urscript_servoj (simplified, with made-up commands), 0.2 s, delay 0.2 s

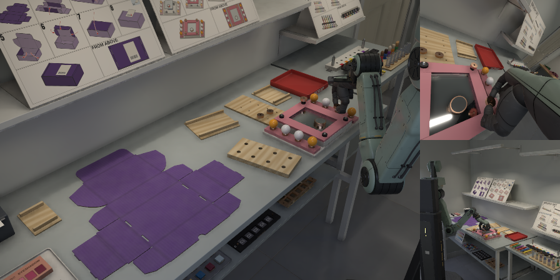R joints 82 11 126 -1 -99 2, 163 -498 879, 1 -2 -100, 10 -100 2, 11, tips 22 35 129, 24 76 131, 8 54 76, -13 52 68. Torso joints 561. Base. Camera 459 813 1623, 11 -82 -57, -99 -12 -2
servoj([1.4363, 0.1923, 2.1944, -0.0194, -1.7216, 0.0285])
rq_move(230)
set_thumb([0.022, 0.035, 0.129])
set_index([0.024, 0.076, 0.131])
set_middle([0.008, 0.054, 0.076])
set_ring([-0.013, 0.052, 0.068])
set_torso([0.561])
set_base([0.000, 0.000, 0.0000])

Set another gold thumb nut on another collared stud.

servoj([1.5685, 0.1720, 2.2239, 0.1253, -1.7406, -0.1301])
rq_move(255)
set_thumb([0.022, 0.038, 0.127])
set_index([0.025, 0.071, 0.129])
set_base([0.000, 0.000, -0.0005])
